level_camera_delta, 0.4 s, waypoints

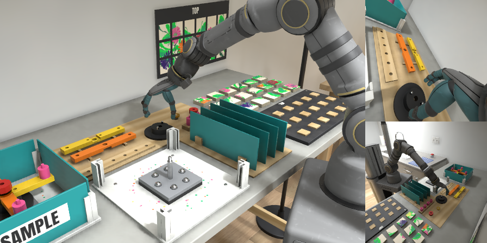R -67 415 912, 0 100 -1, -96 0 28, 66, tips 13 0 104, 20 78 106, 6 79 106. Base. Camera 478, 0 43 90, 100 0 0

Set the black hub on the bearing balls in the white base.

R499535508501484501499t500500500i500500500m500499500 B500500500
